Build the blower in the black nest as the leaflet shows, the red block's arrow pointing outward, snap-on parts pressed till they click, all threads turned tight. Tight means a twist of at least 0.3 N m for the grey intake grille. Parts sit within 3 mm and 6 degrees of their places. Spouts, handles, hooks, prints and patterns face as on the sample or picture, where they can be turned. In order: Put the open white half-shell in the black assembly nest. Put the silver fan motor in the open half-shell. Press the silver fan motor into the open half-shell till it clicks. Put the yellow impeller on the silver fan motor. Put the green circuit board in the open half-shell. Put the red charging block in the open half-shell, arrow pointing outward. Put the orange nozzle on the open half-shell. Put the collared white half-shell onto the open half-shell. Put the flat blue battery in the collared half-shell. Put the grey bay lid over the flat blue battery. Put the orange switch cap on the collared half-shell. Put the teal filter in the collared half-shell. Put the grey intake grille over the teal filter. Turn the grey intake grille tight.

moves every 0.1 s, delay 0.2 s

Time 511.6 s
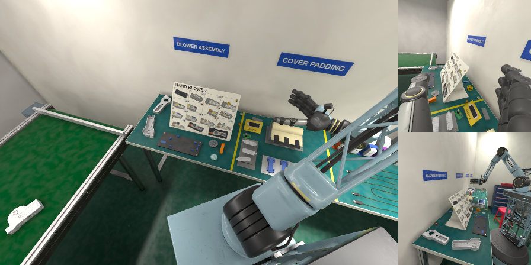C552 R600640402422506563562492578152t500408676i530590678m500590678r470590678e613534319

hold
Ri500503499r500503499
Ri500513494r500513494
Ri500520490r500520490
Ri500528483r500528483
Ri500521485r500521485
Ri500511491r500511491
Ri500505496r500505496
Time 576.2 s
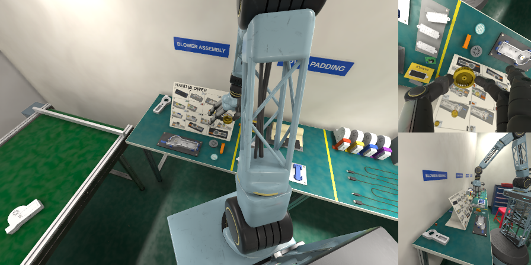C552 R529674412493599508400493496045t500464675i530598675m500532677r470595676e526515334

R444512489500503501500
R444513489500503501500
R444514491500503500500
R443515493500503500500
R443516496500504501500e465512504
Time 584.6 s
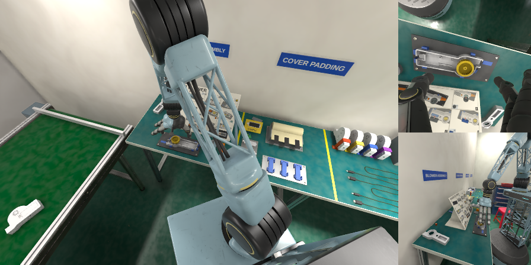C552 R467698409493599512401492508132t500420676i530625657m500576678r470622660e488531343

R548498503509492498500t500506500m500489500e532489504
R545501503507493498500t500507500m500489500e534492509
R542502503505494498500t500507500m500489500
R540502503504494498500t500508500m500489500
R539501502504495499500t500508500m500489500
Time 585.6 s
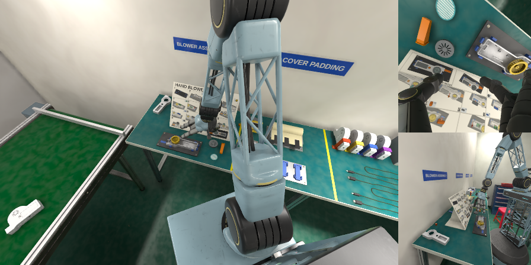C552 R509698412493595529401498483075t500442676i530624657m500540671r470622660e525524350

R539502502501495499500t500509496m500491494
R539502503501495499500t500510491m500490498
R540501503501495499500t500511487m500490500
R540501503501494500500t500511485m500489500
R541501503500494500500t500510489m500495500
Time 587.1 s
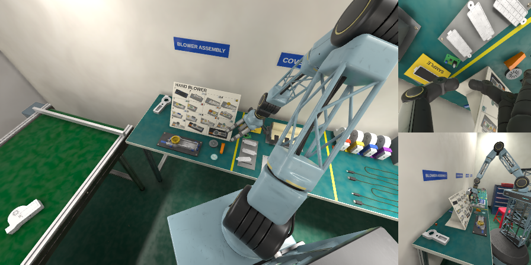C552 R573703419482596520414494450017t500477658i530624657m500518660r470622660e590535347

R501512502t500501500i500500499
R500507501t500503500i500501499m500502501r500505496
hold
Rr500503497
hold
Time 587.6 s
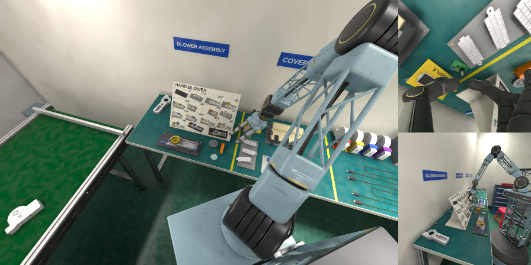C552 R575707420482596519415494448015t500479658i530625656m500517660r470625657e594539350

R499500500
R499504502
R498509504500499500500
R498514506500498500500
R497518506500498499500
R497518506
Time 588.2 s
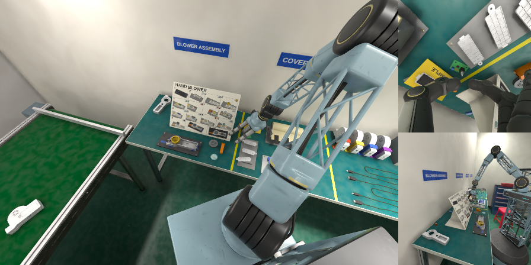C552 R574710421482596519415494447014t500480658i530625657m500518660r470625656e594542353

R497516505
R498512503500500500500
R499510502
R499506501
R499503500
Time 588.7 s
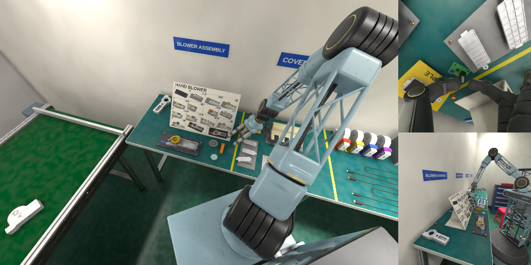C552 R573717424482597519416495446014t500480658i530625657m500518660r470625656e594547359

hold
hold
Rt500501500m500499500
R500500500t500504500m500495500
Rt500505500
Rt500505500m500495500
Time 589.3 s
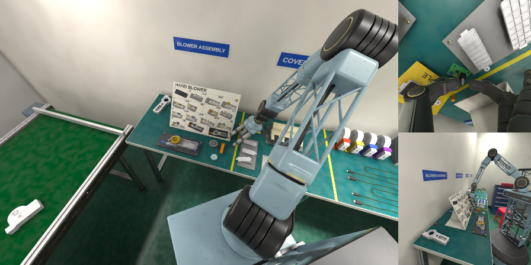C552 R572719424482597519416495446014t500480658i530625657m500517660r470625656e594548359

Rt500504500m500495500
Rt500498500m500495500
Rm500495500
Rt500502498i500498502m500497497r500498502
Rt500504498i500494505r500494505
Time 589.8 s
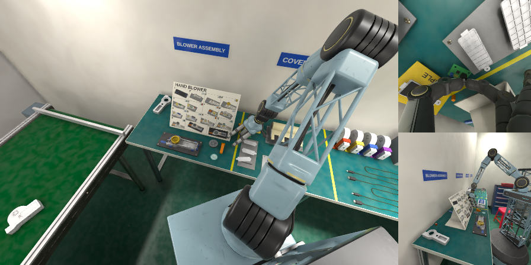C552 R573719424482597519416495446003t500484658i530625657m500510661r470625656e594548359

Rt500506498i500493506m500497498r500493506
Ri500492506r500493506
Ri500493505r500493505
Rt500503499i500495504m500496498
hold
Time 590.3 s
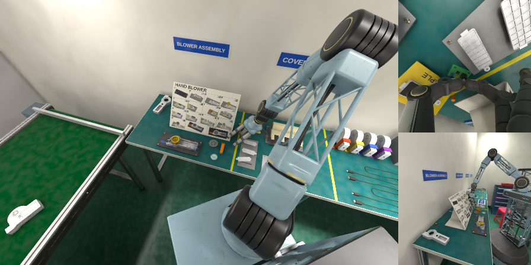C552 R572719424482597519416495446001t500486658i530617663m500510660r470618663e594548359

Rr500498501
hold
hold
R500498500
R500494500
R499487500
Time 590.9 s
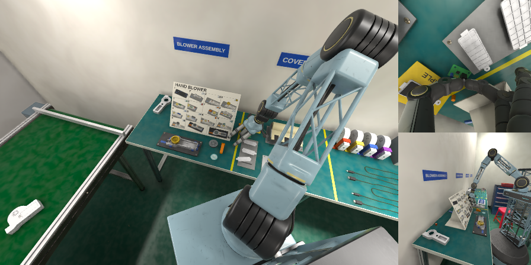C552 R572719424482597519416495446001t500486658i530613666m500510660r470612666e594548359

R497480498
R490474492500501500500
R480472485500502500500
R468475478500504500500
R460480473500504500500
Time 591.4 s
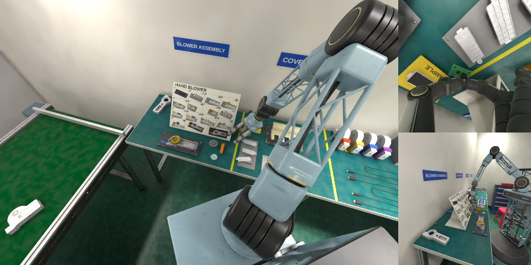C552 R569708421482597519415495447001t500486658i530613666m500510660r470612666e590539353

R455485472499504499500
R453487472499504499500
R450489475500504500500
R450491478500504500500
R451493482499504500500
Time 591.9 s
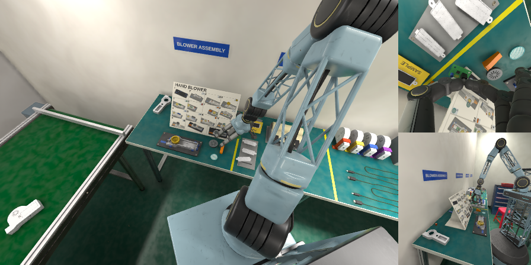C552 R544700406485597521411496455001t500486658i530613666m500510660r470612666e570527348

R453495485499503500500
R456495488500503500500
R460496490500503500500
R461497492500503500500
R462498493500503500500
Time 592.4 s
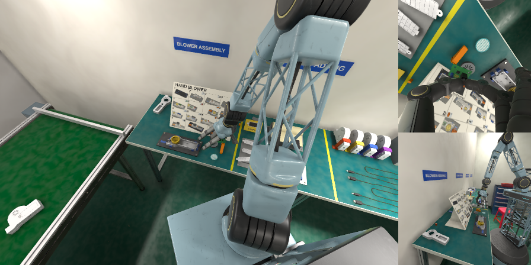C552 R522697399487597521408497461001t500486658i530613666m500510660r470612666e548521347

R464498494500503500500
R464498495500503500500
R464499497500503500500
R464500499500503500500
R464501499500503500500
